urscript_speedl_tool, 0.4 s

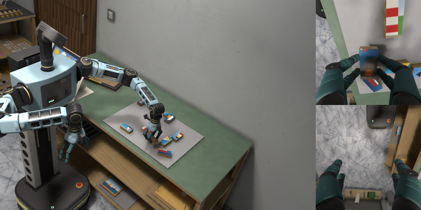R -228 1011 941, 0 100 0, 57 0 82, 112, tips 19 -66 131, 19 66 131, -19 66 131, -19 -66 131. L 144 1227 1309, 0 100 0, 74 0 67, 34, tips 18 26 130, 19 -25 131, -19 -25 131, -19 26 131. Base. Camera 1301, 9 59 80, 99 -15 0

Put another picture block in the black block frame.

speedl(in_tool([0.000, 0.001, 0.000, 0.00, 0.00, 0.00]), a=5) # right
rq_move(0) # right
set_thumb([0.000, 0.000, 0.000]) # right
set_index([0.000, 0.000, 0.000]) # right
set_middle([0.000, 0.000, 0.000]) # right
set_ring([0.000, 0.000, 0.000]) # right
speedl(in_tool([0.204, 0.052, -0.010, 0.00, 0.00, 1.36]), a=5) # left
rq_move(210) # left
set_thumb([0.000, 0.000, 0.000]) # left
set_index([0.000, 0.000, 0.000]) # left
set_middle([0.000, 0.000, 0.000]) # left
set_ring([0.000, 0.000, 0.000]) # left
set_base([0.000, 0.000, 0.000])
